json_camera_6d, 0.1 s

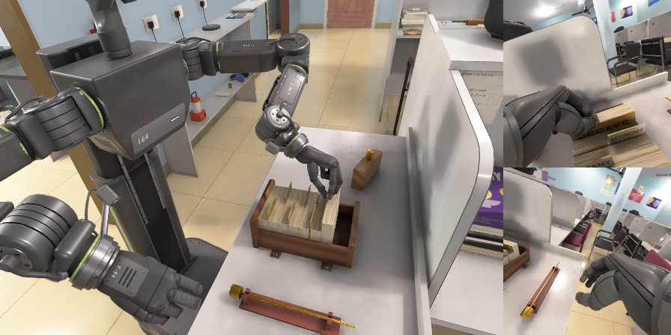R -93 174 431, 37 53 76, 83 17 -52, 16, tips 13 25 104, 20 54 105, 5 54 105, -8 34 56, -18 33 50. L 172 60 687, 20 97 14, -93 15 33, 0, tips 13 -35 103, 20 -42 105, 5 -44 104, -8 -36 47, -18 -35 43. Base. Camera 598, -8 -80 -59
{"right": {"position": [-0.093, 0.174, 0.431], "rotation": [0.405, -0.831, 0.381, 0.835, 0.166, -0.525], "gripper": 0.016, "thumb": [0.013, 0.025, 0.104], "index": [0.020, 0.054, 0.105], "middle": [0.005, 0.054, 0.105], "ring": [-0.008, 0.034, 0.056], "little": [-0.018, 0.033, 0.050]}, "left": {"position": [0.172, 0.060, 0.687], "rotation": [-0.302, 0.199, -0.932, -0.931, 0.147, 0.333], "gripper": 0.000, "thumb": [0.013, -0.035, 0.103], "index": [0.020, -0.042, 0.105], "middle": [0.005, -0.044, 0.104], "ring": [-0.008, -0.036, 0.047], "little": [-0.018, -0.035, 0.043]}, "base": [0.000, 0.000, 0.000]}

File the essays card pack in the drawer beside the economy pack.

{"right": {"position": [-0.093, 0.174, 0.431], "rotation": [0.405, -0.831, 0.381, 0.835, 0.166, -0.525], "gripper": 0.016, "thumb": [0.013, 0.025, 0.104], "index": [0.020, 0.054, 0.105], "middle": [0.005, 0.053, 0.105], "ring": [-0.008, 0.034, 0.056], "little": [-0.017, 0.033, 0.050]}, "left": {"position": [0.171, 0.063, 0.689], "rotation": [-0.291, 0.201, -0.935, -0.939, 0.126, 0.320], "gripper": 0.000, "thumb": [0.020, -0.070, 0.080], "index": [0.013, -0.020, 0.092], "middle": [0.003, -0.026, 0.092], "ring": [-0.008, -0.036, 0.047], "little": [-0.018, -0.035, 0.043]}, "base": [0.000, 0.000, 0.000]}
